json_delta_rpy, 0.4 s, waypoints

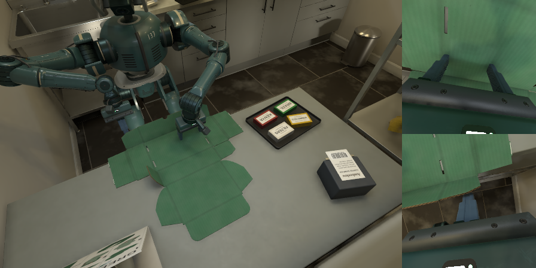R 402 -193 845, 42 0 -91, 0 -100 0, 0. L 509 45 817, -23 0 -97, 1 -100 0, 80. Base. Camera 1105 -164 1542, -60 26 -76, 45 89 -5

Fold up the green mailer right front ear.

{"right": {"position": {"x": 54.9, "y": 3.1, "z": 12.7}, "rotation": {"roll": 6.5, "pitch": -4.2, "yaw": -0.7}}, "left": {"position": {"x": -2.5, "y": -1.8, "z": -11.9}, "rotation": {"roll": 0.0, "pitch": 0.8, "yaw": -1.2}, "grip": 0.73}, "base": {"forward": 0.2, "left": 0.2, "turn_left": 0.0}}
